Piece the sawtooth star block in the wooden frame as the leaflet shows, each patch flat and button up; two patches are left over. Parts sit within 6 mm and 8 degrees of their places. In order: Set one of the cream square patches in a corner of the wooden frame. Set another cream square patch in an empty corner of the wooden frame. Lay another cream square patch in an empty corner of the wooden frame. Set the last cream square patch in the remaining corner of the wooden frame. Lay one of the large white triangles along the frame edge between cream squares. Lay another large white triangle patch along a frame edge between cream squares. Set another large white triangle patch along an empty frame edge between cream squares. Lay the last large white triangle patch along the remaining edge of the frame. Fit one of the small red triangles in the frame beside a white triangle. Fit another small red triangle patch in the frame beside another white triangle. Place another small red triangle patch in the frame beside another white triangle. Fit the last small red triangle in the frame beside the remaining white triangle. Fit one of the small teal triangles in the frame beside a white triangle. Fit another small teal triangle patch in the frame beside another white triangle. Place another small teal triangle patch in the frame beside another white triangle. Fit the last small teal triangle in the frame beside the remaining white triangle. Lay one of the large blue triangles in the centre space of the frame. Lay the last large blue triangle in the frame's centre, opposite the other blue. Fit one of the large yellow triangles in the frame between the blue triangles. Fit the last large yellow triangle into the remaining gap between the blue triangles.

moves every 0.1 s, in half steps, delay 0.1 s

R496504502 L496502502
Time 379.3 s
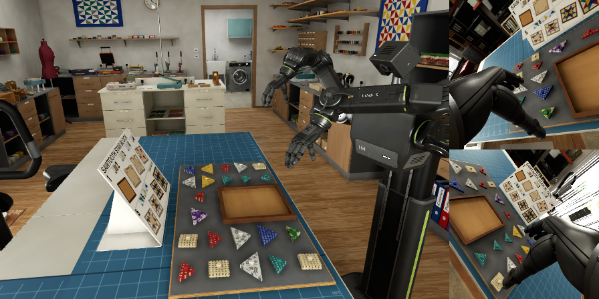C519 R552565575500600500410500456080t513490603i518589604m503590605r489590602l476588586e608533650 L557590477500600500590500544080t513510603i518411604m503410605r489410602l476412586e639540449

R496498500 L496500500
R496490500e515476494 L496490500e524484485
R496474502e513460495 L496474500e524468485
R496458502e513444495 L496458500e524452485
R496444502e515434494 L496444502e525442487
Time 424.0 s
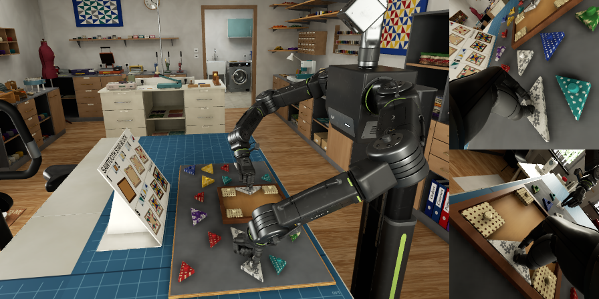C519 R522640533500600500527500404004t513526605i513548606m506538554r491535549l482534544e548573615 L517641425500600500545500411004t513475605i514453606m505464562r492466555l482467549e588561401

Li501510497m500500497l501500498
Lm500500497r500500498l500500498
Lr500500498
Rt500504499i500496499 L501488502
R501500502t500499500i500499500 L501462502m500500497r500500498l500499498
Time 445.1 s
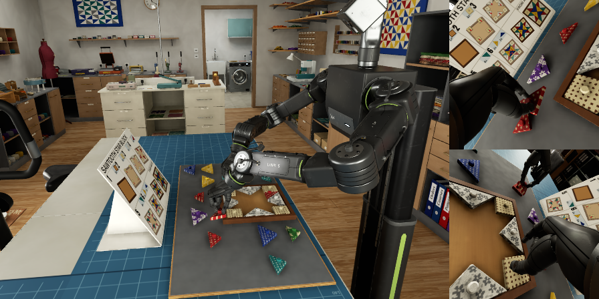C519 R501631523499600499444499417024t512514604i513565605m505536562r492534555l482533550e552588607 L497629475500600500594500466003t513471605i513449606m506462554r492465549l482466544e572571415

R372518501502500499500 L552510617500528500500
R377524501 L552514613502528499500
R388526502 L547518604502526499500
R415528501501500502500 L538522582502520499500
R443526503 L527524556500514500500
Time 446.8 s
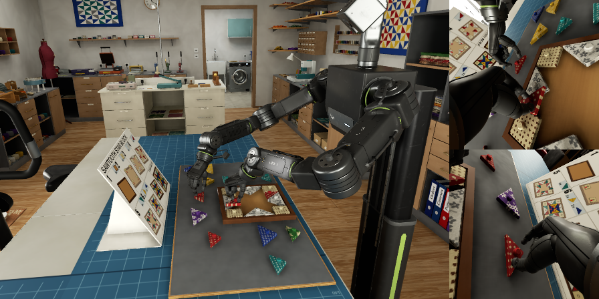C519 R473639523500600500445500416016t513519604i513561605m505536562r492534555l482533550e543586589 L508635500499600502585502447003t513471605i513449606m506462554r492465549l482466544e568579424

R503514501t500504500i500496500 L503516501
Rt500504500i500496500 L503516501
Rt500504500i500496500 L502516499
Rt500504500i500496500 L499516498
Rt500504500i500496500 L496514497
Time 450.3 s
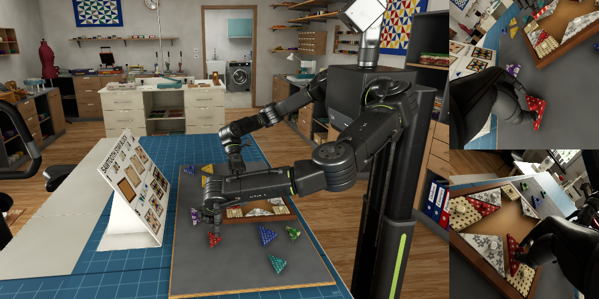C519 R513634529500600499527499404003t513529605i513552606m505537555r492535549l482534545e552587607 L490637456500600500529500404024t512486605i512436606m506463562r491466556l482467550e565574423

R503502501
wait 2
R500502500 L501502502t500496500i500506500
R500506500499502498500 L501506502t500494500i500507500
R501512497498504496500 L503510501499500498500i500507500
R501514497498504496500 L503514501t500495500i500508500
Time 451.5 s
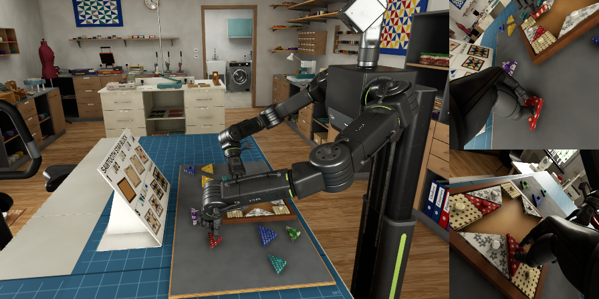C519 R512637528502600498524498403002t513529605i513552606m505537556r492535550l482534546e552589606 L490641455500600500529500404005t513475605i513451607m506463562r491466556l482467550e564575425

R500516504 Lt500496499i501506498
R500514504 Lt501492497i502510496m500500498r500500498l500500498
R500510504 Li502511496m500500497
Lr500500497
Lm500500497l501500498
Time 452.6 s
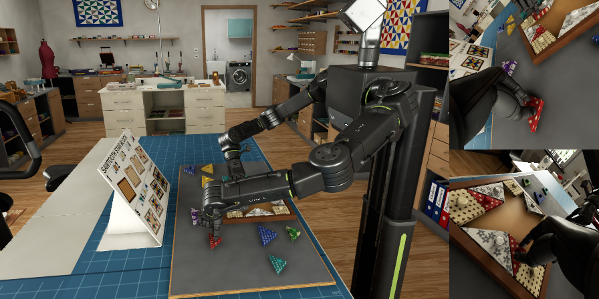C519 R512640529502600498525498403002t513529605i513552606m505537557r492535550l482534546e553590606 L490641455501600499529499404005t513478605i514456606m506463555r491466551l482467546e564575425

R501498502t500499500i500501500m500500499r500501499 L512440510500496500500t501491498i501504498l500499499
R503496501t500498500i500502500r500500499 L524442521500490500500t500492499i500503499m500500501r500499499
R503486501t500497500i500503500 L549456542500478500500r500499501l500500501
R504474503t500494500i500505500m500500501r500499501 L571468562500468500500m500500502r500500501
R505468513500504500500t500489500i500509500m500500502l500500501 L591480579501460502500t501491498
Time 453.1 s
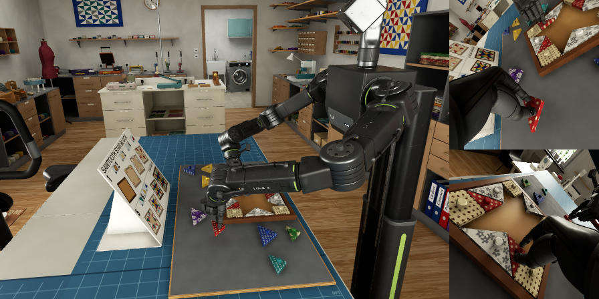C519 R512638529502600498524498403007t513526605i513555606m505537556r492535550l482534546e553589606 L494631459500600499535499406006t512478605i514456606m506463556r492465550l482466545e568571418

R508466528501510502500t500488499i499509499r500500502l501499503 L602488589503456501500t501490498i501504498
R514474558501524502500m500500505r500500502l501499503 L605494594503454501500i501505498
R522482586501534502500t500496500 L607498598504454500500t501489497i501506497m500500499
R528496610503542501500r500500502 L607500598504454500500i501506497r500499499l501500499
R530506619503546501500l500500501 L604504597503454501500i501506497m500500498
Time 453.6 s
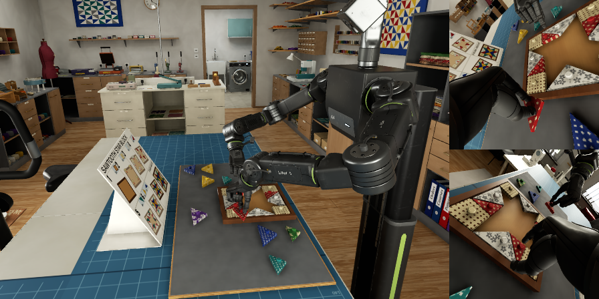C519 R515633541501600499508499400024t512514605i512565605m505536561r492535553l482533549e559586619 L516629478500600498564499423006t512478605i514457605m506463556r492465550l482466545e580569408

R530516619503548501500m500500501r500500502 L603508593503454501500t502488497r500499498
R529524613503546501500 L594512586503454501500
R525526591500538500500 L574518570504462503500
R518528565500526500500r500499501 L552522548502472504500
R510522537500516500500 L530518527501484502500
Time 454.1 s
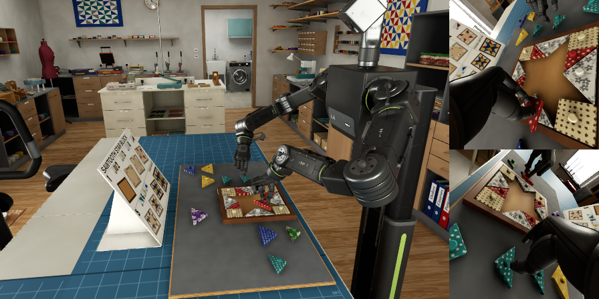C519 R519636560500600499481499402024t513514605i512565605m505536562r492535555l482533550e572580634 L532631493500600499582499442006t513478605i514457605m506463555r492464548l482466544e581577411

L515512512t501489498i501504498
Lt501491499i500502499
Lt501491498m500500501r500501501l500500501
Lm500500502r500501502
hold
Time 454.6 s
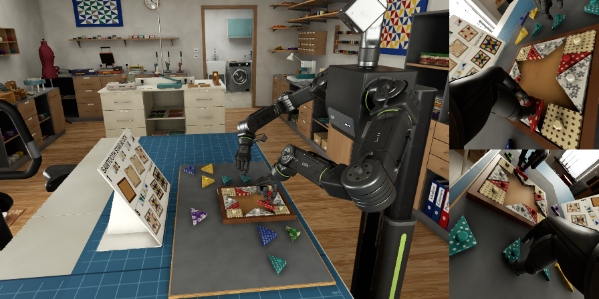C519 R520638564500600500476500403024t513514605i512565605m505536562r492534555l482533550e575578636 L534633496500600499584500446006t513478605i514456606m506463555r492465549l482466545e582582413

Rt500503499i500498500
R502504499t500506499i500495500 L501506502499498498500
R502508499t500506500 L499510503497496495500
R504512498502498499500i500496500 L499514503496494493500
R504514500t500503500i500496500 L499516503
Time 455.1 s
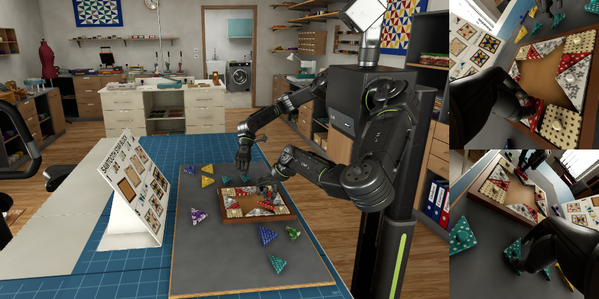C519 R520639564500600500476500403016t513519604i512561605m505536562r492534555l482533550e575578636 L534634496501600499585498447006t513478605i514456606m506463557r492465550l482466545e581582414

R503516501t500504500i500496500 L501516502
R503516501t500504500i500496500 L503518501499498498500
R502512499t500504500i500496500 L503518501
Rt500504500i500496500 L503518501
Rt500504500i500496500 L504516498
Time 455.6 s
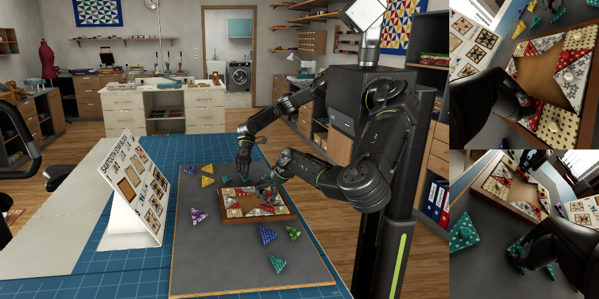C519 R520641564501600500477500403009t513524605i513555605m505536562r492534555l482533550e575580636 L534637497504600497586496449006t513478605i514456606m506463557r492465550l482466545e580584416

Rt500504500i501495500 L503516494
Rt500504500i501495500 L503514494
Rt500505500i501495500
Rt500503499i500497499
Rt500507497i501493497m500500498r500500498l500501499
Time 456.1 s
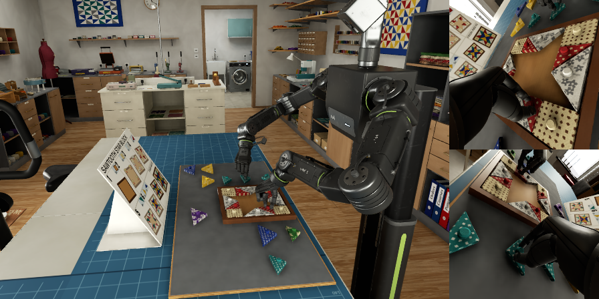C519 R520641564500600500477500403003t513528605i513552606m505536562r492534555l482533550e575580635 L535639496504600497586496449006t513478605i514456606m506463557r492465550l482466545e581584416

Ri501493497m500500497l501500498
Rt500508498i501491498r500500497
Rm500500497l501500498
R502492499i501492498m500500497r500500498l500500498 Lt500495499i500502499
R502468499t501509498r500500498l500500498 L502500499t500499500i500501500
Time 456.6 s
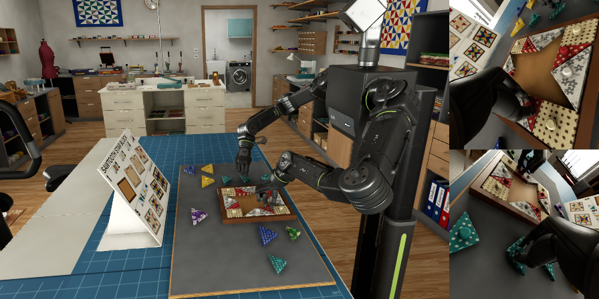C519 R520641564501600500477500403002t513528605i513550606m506537559r492534552l483533547e575580635 L535639496504600497586496449006t513478605i514456606m506463557r492465550l482466545e581585416

R501446497m500500497r500500498l500500498 L502498499t500501500i500499500
R500440491501496502500 Lt500501500i500498501
R496450479501492502500m500500498r499501498l500501499 L502492499t500502500i499497501
R491466462500484500500 L502482499t500502500i499496501
R485480449500478500500 L500472496t501506500i499490500m500500502r500500501l500500501
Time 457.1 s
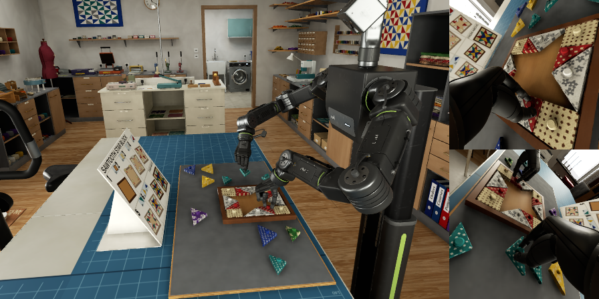C519 R519631561500600501481501402002t513529605i513551606m506537555r492534549l482534545e573577636 L535638496504600497586496449010t512481605i513453606m506463557r492465550l482466545e581584415

R480490440500474500500 L501468481t500510499i499484499m500500504r500500502
R480494436500472500500m500501499r500501499l500501499 L501468459500498500500t500510499i499484498
R481496433500472500500 L503474424501496502500t500505499i500489499r500500502l500500501
R481496433500472500500 L503480397501494502500t500499500m499500502l500500501
R481498433500472500500 L504488378501494502500t500497500r500500502l500500501
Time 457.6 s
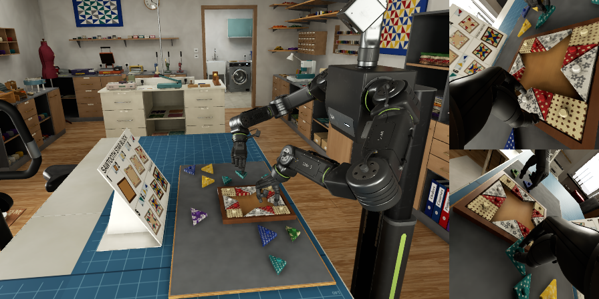C519 R515630549500600501499501400003t513529605i513551606m506538554r492535548l482535544e563583625 L534632486503600498587496450028t513490604i513436605m506463561r492465553l482466547e586578408

R481498433500472500500 L504492369501494502500t500496500l500500501
R481500433500470500500 L503496368501494502500l500500501
R479500434499470503500 L503498368501492502500r500500501l500500501
R479502434499472503500 L503500368501492502500l501501502
R480504436501472502500 L503504368502492504500m500500501r500501501
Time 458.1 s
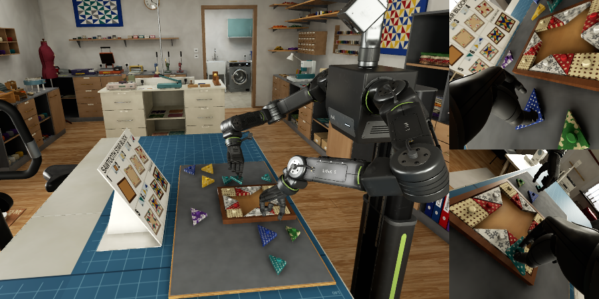C519 R511630536500600500519500402003t513529605i513551606m506538554r492535548l482535544e554586612 L535631460502600499589497454024t513486604i513436605m505463562r492465555l482466548e603565397

R480506436500472500500 L505512367502492504500
R480506436500472500500 L503522368
R481510438500472500500 L503526372501492502500
R483512446500476500500 L504528385
R488520459501482502500 L503528410499494503500
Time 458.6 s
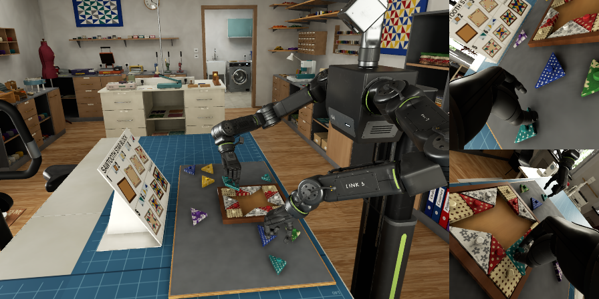C519 R507631523501600501538500407003t513529605i513551606m506538554r492535548l482535544e546587597 L535634434501600500591499458024t513486604i513436605m505463563r492466555l482467550e614557394

R493522474501488502500 L503524440
L502516470
R498508496498496501500
R500504500 L502504499
hold
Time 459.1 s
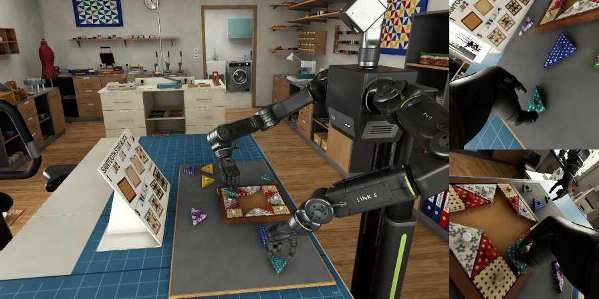C519 R505634519500600501543501410003t513529605i513551606m506538554r492535548l482535544e545587592 L535637427500600500592500460024t513486604i513436605m505463563r492466555l482467550e616556394

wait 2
R504502503
R505506504500502500500
R505512504
R505514504
R504516503498502501500
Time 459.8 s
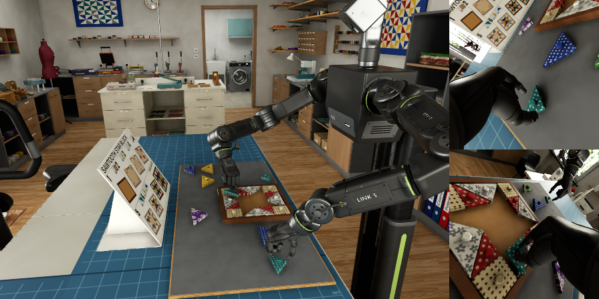C519 R506635519500600501542501409003t513529605i513551606m506538554r492535548l482535544e545588592 L535638426500600500592500460024t513486604i513436605m505463563r492466555l482467550e616556394

R504516503
R502516504
R502516504
R501516502
R499516503
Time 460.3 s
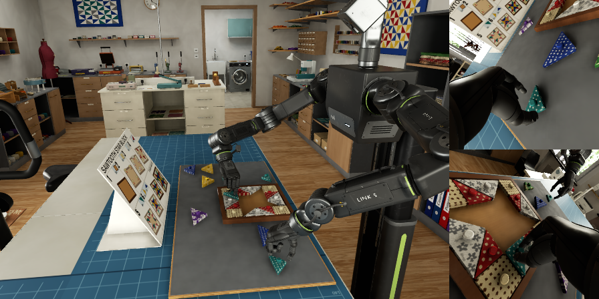C519 R506637519500600500542500409003t513529605i513551606m506538554r492535548l482535544e546589592 L535638426500600500592500460024t513486604i513436605m505463563r492466555l482467550e616556394

R496514502
R497510504
hold
hold
hold
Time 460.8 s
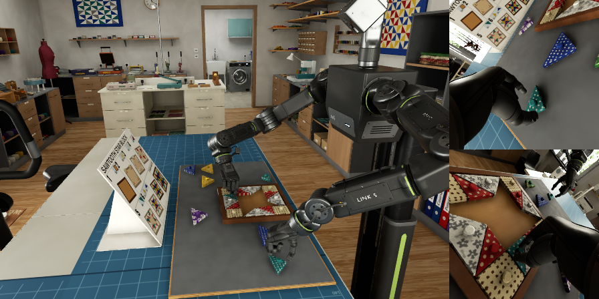C519 R505640519500600500542500409003t513529605i513551606m506538554r492535548l482535544e546589591 L535638426500600500592500460024t513486604i513436605m505463563r492466555l482467550e616556394

Rt500504499i500496499
R501500502t501500500i500499500
R501498502t500499500i500501500
R501496502t500498500i500502500
R501490502t500498500i500502500
R501480502t500497500i500503500
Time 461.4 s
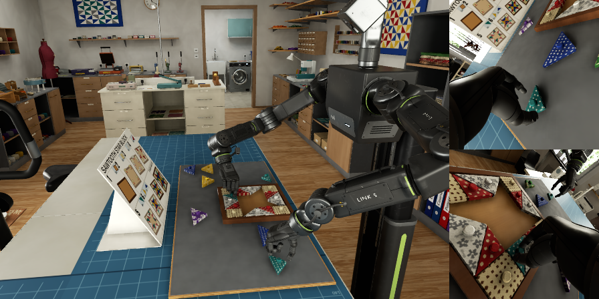C519 R505639519500600500542500409005t513527605i513552606m506538554r492535548l482535544e546589591 L535638426500600500592500460024t513486604i513436605m505463563r492466555l482467550e616556394

R501470511t500492500i500508500m500500502r500499502l500500501
R499464525t500488499i500512499m500498504r500498503
R496468556i500509499r500499505l501498503
R490476593499498498500i500505500m500500505l500499503
R485490623m500500504r500500503
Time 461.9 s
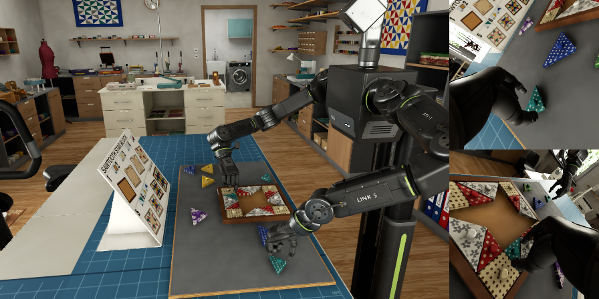C519 R505634523500600500542500409021t513516604i513563605m506536558r492534551l482534545e546587594 L535638426500600500592500460024t513486604i513436605m505463563r492466555l482467550e616556394

R485502641500496500500m500501504l500500501
R483514646r500500502l500500501
R484522643502496499500l500500501
R486526625l500500501
R491528595l500500501
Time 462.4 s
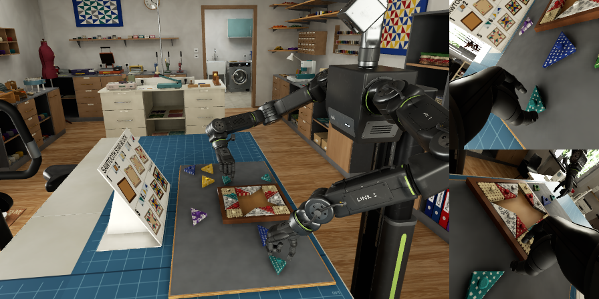C519 R501634549500600500543500410024t513514604i513565606m506537562r492534555l482533548e550584608 L535637427500600500592500460024t513486604i513436605m505463563r492466555l482467550e616556394

R496524561500498500500
R499516532
Rl501500501
hold
hold
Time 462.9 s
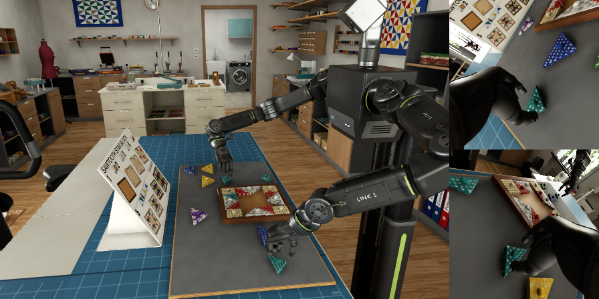C519 R500638561500600500545500411024t513514604i513565606m506537562r492534555l482533550e551582613 L535638427500600500592500460024t513486604i513436605m505463563r492466555l482467550e616556394

Rl500499501
hold
R501504502t500505501i500494500
R501508502
R501512502t500505500i500494499
R501516502t500505500i500494500
R501516502t500505500i500495500
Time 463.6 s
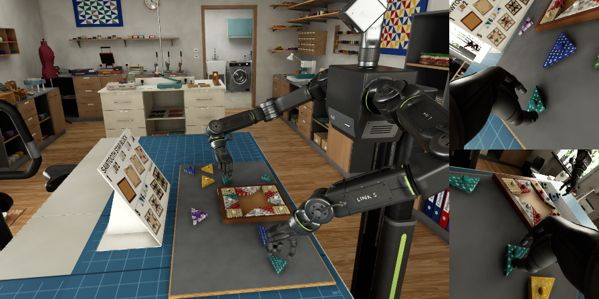C519 R499639561500600500545500411016t513519605i513558605m506537562r492534555l482533551e551582612 L535638427500600500592500460024t513486604i513436605m505463563r492466555l482467550e616556394

R501516502i500496500
R501514502501500502500t500505500i500494500
Rt500505500i500494500
Rt500506500
Rt500506500i501494500
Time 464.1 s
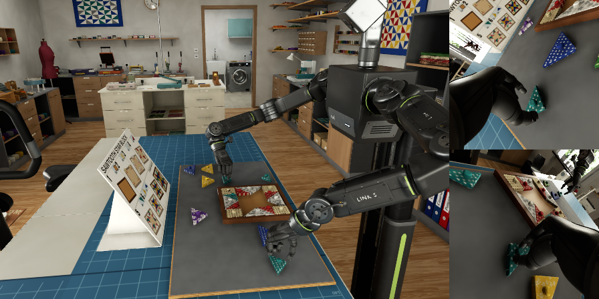C519 R499641561500600500545500411006t513526605i513551606m506537562r492534555l482533551e551583612 L535638427500600500592500460024t513486604i513436605m505463563r492466555l482467550e616556394

Rt500502499i501497499
R501504502t500506498i501493498m500500499r500500499l500500499
Rt500508497i501491496m500500497r500500497l501500498
hold
Rt501509497i502491497m500500497l501500498
Rm500500497r500500498l501500498
Rr500500498
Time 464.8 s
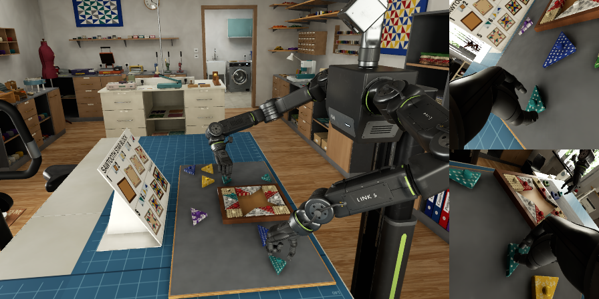C519 R499641561500600500545500411003t513527604i513549605m506537559r492534553l483533548e551583612 L535638427500600500592500460024t513486604i513436605m505463563r492466555l482467550e616556394

R501488502
R503462501t500508498m500500497r500500498l500500498
R505444497500502500500
R513440491500508500500t500505499i500493498r500501498
R526452480500516500500i500494499m499500500r500501499l500501500
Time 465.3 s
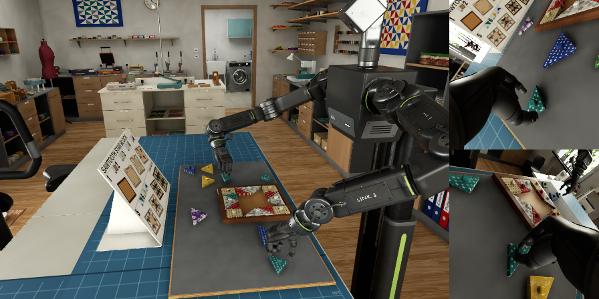C519 R499637561500600500545501410003t513527604i514549606m506537555r492534550l483533546e551581613 L535638427500600500592500460024t513486604i513436605m505463563r492466555l482467550e616556394

R541470465500528500500m500500501r500501500
R553484454500536500500i501494498m500500502
R560490446499542498500r500500501
R564494442497544499500
R566498441497546499500
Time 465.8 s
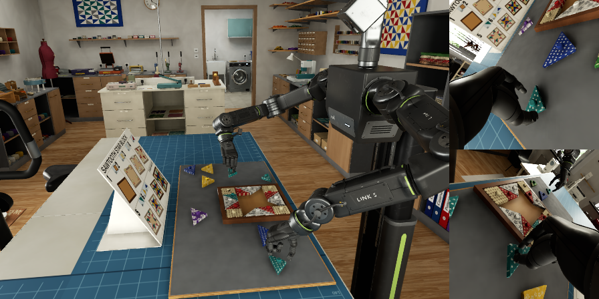C519 R508630553500600502524502403004t512527605i513549606m506537557r492534550l482534546e557581621 L535638427500600500592500460024t513486604i513436605m505463563r492466555l482467550e616556394

R564500442498546501500t501507498i501493498
R565502439498546501500t501508498m500500499r500501499
R563502440498546501500t501509498i501492498l500501499
R565504439497546499500i501491497m500500498
R564506442497544499500r499500499l500501499
